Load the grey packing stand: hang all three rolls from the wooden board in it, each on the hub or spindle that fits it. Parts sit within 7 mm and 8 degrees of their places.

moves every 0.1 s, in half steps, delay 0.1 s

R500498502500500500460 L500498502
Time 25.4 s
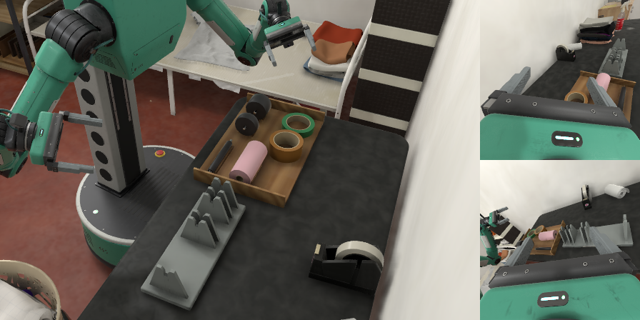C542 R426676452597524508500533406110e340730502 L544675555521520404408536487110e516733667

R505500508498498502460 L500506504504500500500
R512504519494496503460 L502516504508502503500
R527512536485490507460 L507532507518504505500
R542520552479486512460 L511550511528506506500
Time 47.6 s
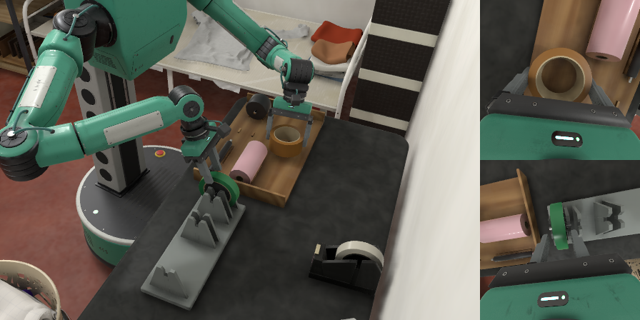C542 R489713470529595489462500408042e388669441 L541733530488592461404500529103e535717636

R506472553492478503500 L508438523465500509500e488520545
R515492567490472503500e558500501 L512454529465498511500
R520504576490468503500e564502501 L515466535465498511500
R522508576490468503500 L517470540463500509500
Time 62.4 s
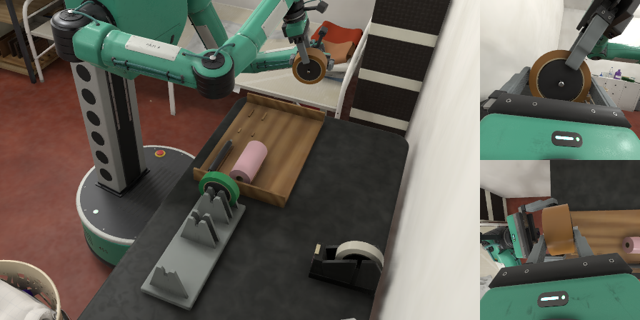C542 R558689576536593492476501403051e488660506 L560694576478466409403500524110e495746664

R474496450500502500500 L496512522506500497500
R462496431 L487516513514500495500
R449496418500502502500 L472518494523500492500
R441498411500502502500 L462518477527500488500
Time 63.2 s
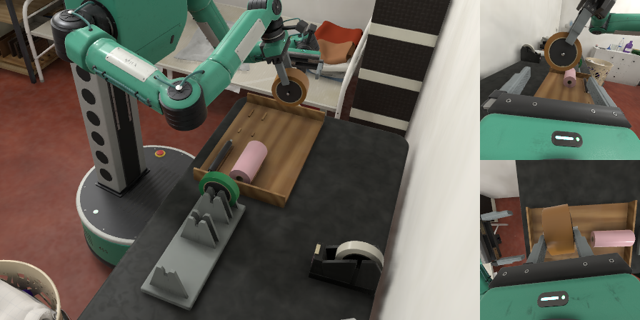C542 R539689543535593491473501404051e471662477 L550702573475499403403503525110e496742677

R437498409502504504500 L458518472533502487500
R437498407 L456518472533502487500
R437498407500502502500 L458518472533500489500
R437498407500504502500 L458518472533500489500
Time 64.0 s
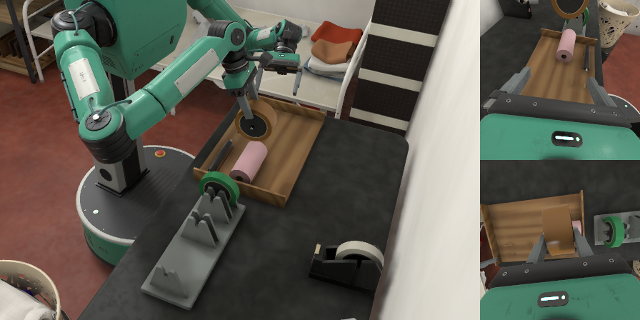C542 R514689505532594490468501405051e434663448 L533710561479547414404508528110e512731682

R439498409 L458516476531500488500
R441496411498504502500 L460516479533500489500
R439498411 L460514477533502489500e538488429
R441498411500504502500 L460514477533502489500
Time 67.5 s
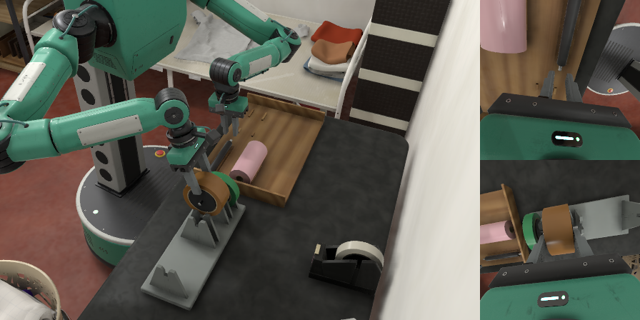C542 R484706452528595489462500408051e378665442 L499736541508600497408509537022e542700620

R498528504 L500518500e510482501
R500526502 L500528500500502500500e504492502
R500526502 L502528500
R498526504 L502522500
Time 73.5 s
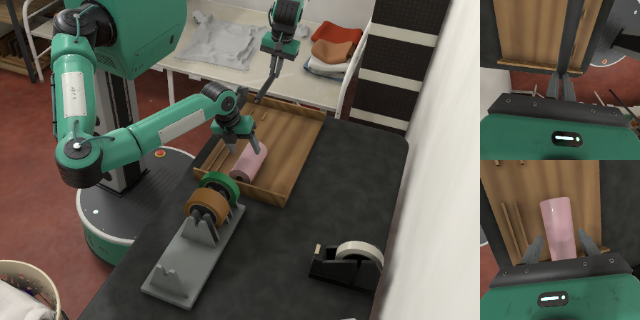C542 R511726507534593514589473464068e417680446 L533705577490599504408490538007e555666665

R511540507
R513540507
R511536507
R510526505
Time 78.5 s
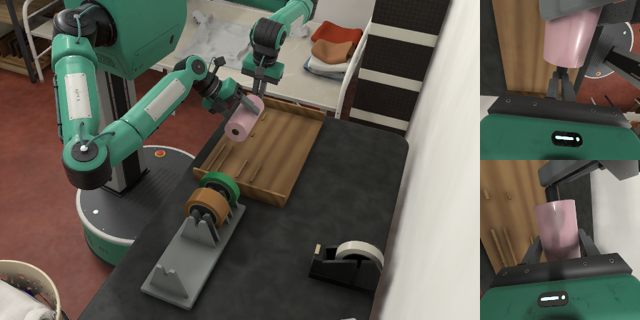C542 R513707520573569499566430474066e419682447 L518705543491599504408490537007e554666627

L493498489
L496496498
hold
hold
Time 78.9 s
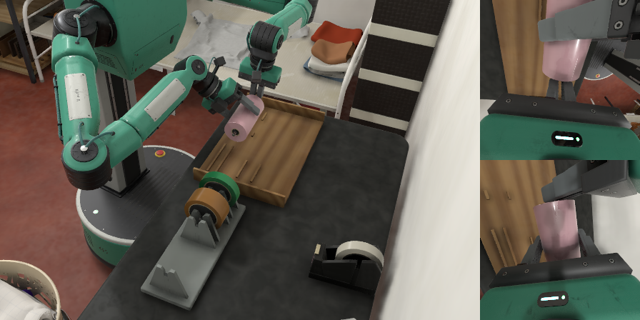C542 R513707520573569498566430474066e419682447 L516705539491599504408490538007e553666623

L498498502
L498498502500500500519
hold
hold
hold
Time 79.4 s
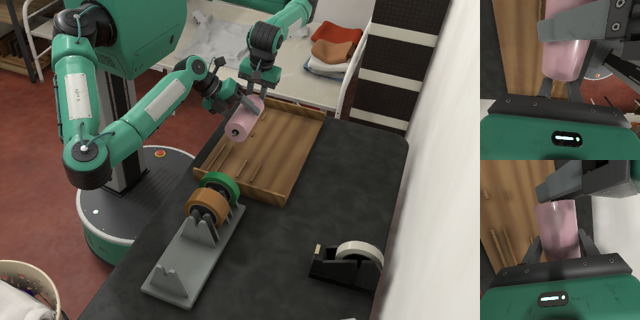C542 R513707520573569498566430474066e420682447 L516705539491599504408490538026e553666622

R498496500
R497496494 L501496508e503492508
R491496485 L505492516e507478517
R485494467502500504500 L513480531e511464533
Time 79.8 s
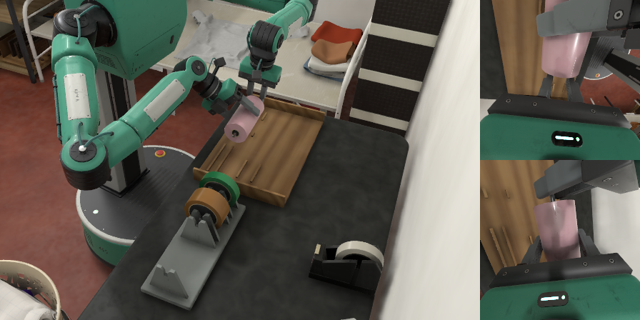C542 R513707519573569498566430474066e419682447 L516705539491599504408490538026e553665623

R478492446505500510500 L520470546e512466545
R472488425506500521500 L524460554
R469484413510500527500 L526456554
R467484411512500529500 L520466544
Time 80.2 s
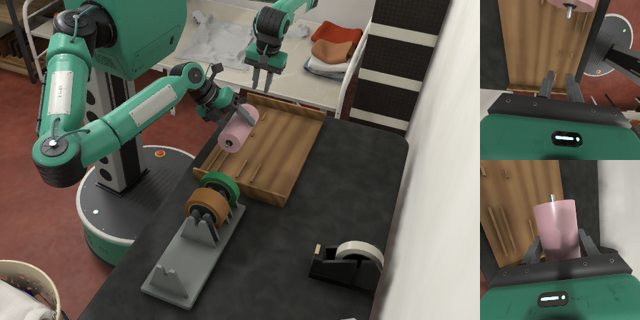C542 R508705505564577502573439471066e407676443 L521698549491599504408490538026e556658633

R465486407510500527500e437456491 L512478529
R466490405506500521500 L505488516
R464494405505500514500
R461498407503500510500
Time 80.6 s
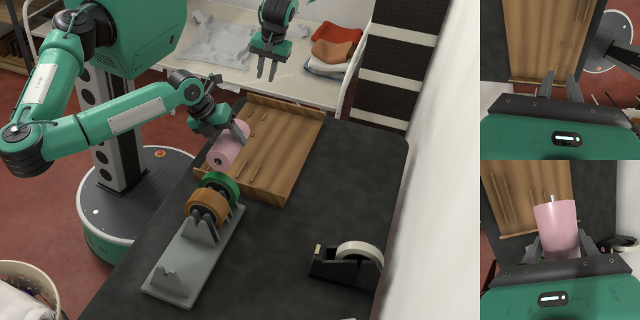C542 R500703484550586508583455467066e391667441 L524694555491599504408490538026e557656640

R462498405501500508500
R462498405501500510500
R462498405503502510500
R462498405503502508500
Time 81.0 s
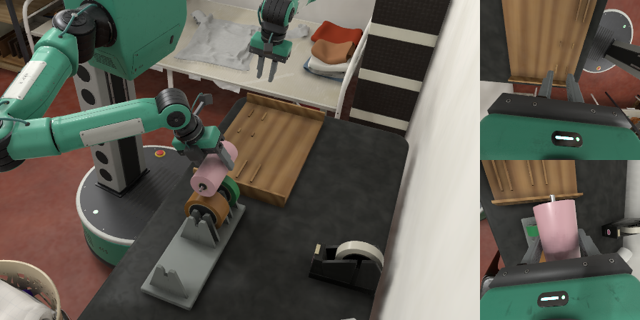C542 R492703462543590511586462466066e378664441 L524694555491599504408490538026e557656640

R460498404501500508500
R460496406501500508500
R461498409501500508500
R467506417501500508500
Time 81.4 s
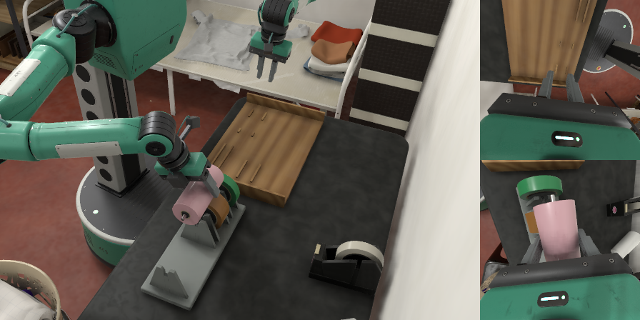C542 R483704441538592513588469465066e371662443 L524694555491599504408490538026e557656640

R470516429502500506500
R474526446e494500502
R479532462e494500502
R484526477e500502500
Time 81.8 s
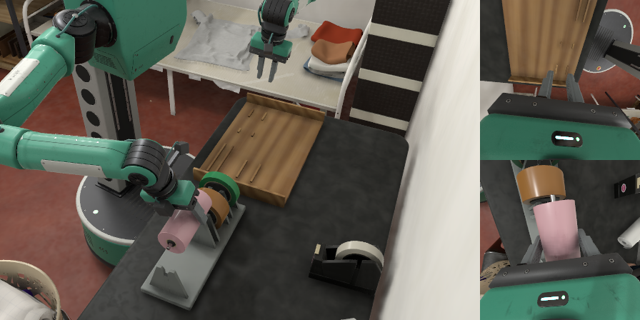C542 R477709426535593514589472465066e368662443 L524694555491599504408490538026e557656640

R489516487e500500500
R494504496
hold
hold
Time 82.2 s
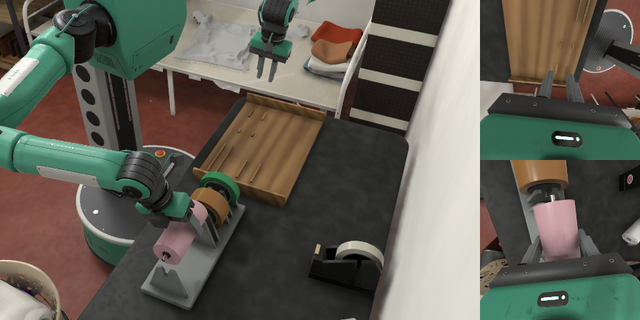C542 R475713423535593514589472465066e367662444 L524694555491599504408490538026e557656640

hold
hold
R502494504
hold
R500494504
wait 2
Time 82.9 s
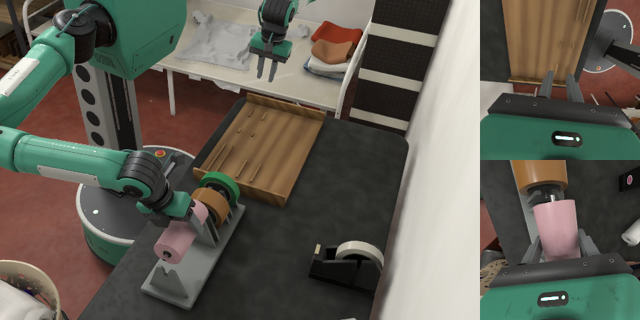C542 R475713423535593514589472465066e367662444 L524694555491599504408490538026e557656640

R498500504500502500500
R498504504
R498510504
R498516504500502500500
R498520504
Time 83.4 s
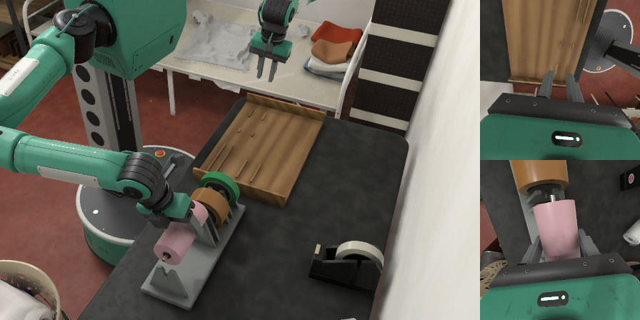C542 R475715423535593514589472464066e367662444 L524694555491599504408490538026e557656640

R498522504500500500500
R500524504
R500526504
R498526502
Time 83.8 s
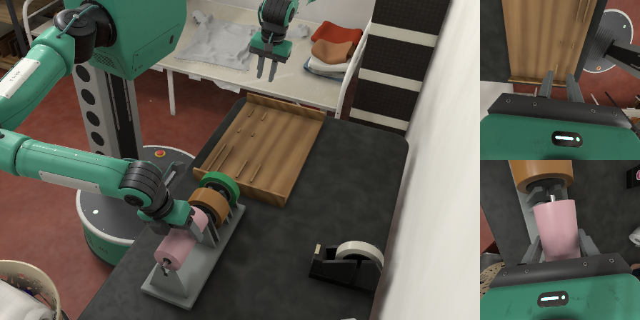C542 R475721424535593514589472463066e367663444 L524694555491599504408490538026e557656640

R498524502
R498520504
R498516504
R500508502
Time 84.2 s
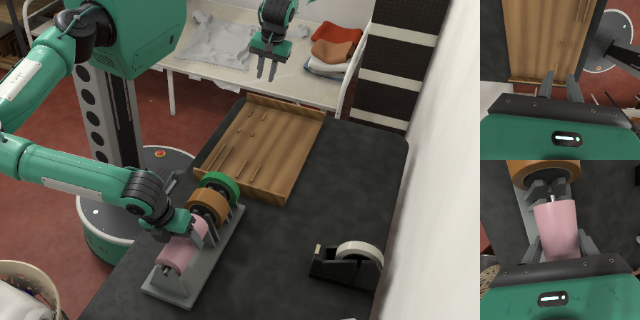C542 R475726424535593514589472463066e367665444 L524694555491599504408490538026e557656640

R500504502
hold
hold
hold
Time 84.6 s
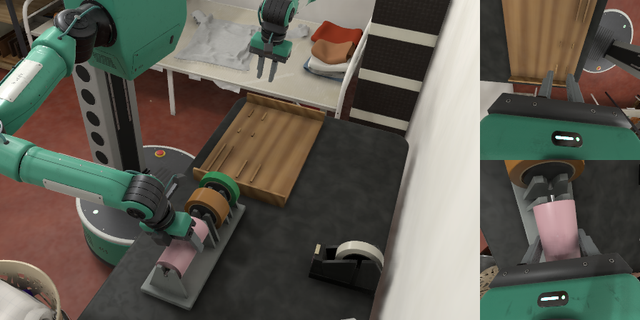C542 R475729424535593514589472463066e368665444 L524694555491599504408490538026e557656640

R500498502500500500522
hold
hold
hold
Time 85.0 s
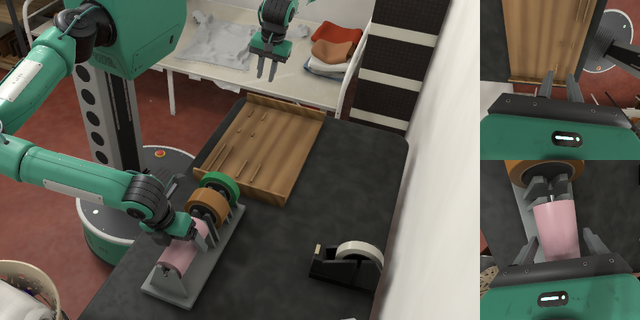C542 R475729424535593514589472463087e368665444 L524694555491599504408490538026e557656640

R496494502
R494486502
R490472499
R486460497
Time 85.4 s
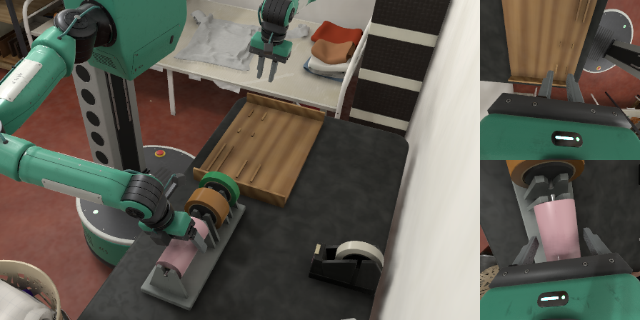C542 R474728423535593514589472463088e367665444 L524694555491599504408490538026e557656640

R480448496
R478434494
R475426492
R475424492
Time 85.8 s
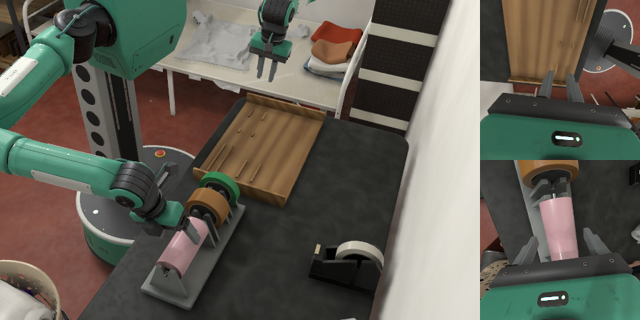C542 R471719422535593514589472463088e363662445 L524694555491599504408490538026e557656640

R478434494
R484452497
R492472499
R496488502
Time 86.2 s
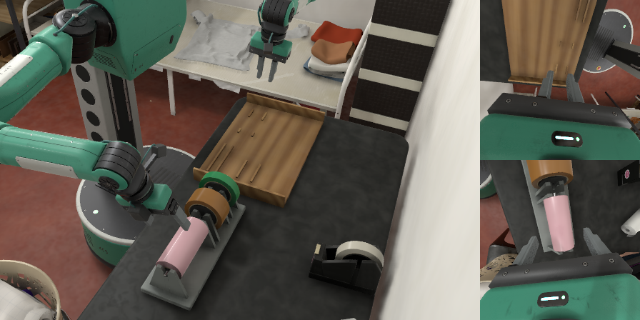C542 R466705420535593514589472463088e360659446 L524694555491599504408490538026e557656640

hold
hold
hold
hold
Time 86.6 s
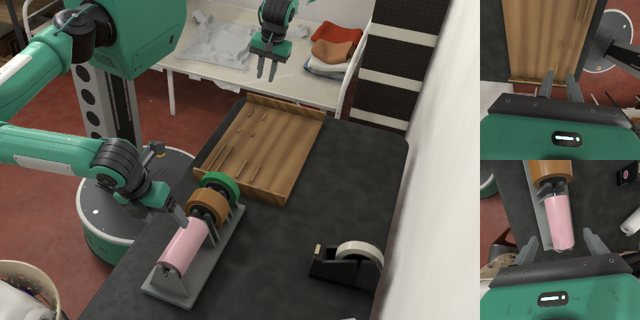C542 R466702420535593514589472463088e360659446 L524694555491599504408490538026e557656640

hold
hold
hold
R500496502
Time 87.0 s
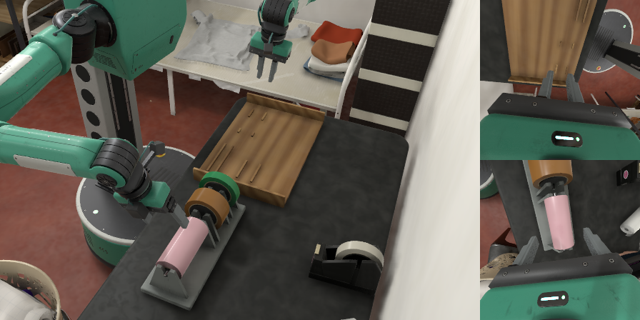C542 R466702420535593514589472463088e360659446 L524694555491599504408490538026e557656640

hold
hold
hold
hold
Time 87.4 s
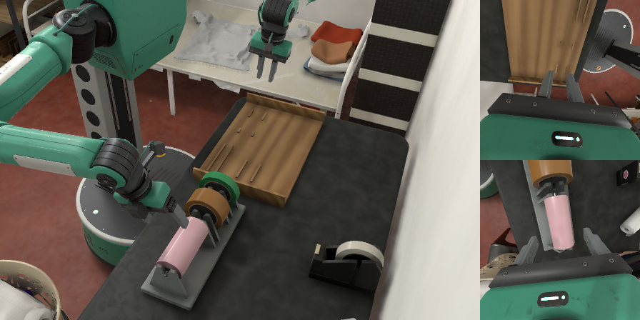C542 R466702420535593514589472463088e360659446 L524694555491599504408490538026e557656640

done
